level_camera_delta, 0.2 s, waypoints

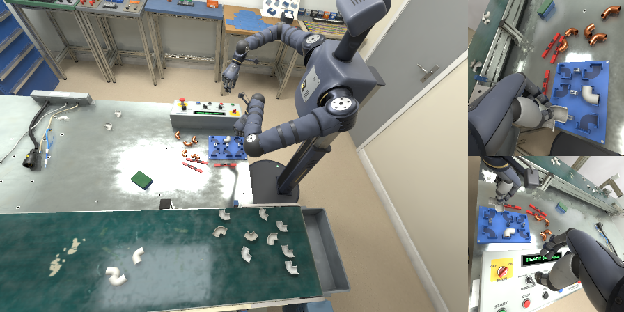R 76 736 970, 1 100 0, -53 0 -85, 32, tips 15 23 125, 24 70 125, 7 70 125, -10 40 66, -21 39 60. L 139 849 731, 11 99 10, 71 -15 69, 0, tips 15 -38 124, 17 -52 125, 7 -44 71, -10 -41 63, -22 -40 57. Base. Camera 1011, 11 83 55, 99 -13 0

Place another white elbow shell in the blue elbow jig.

R500500499t500500500r500500499l500500500 L502552523500494501500t500497500i500503499m500500500r500500500l500500500 B500500500
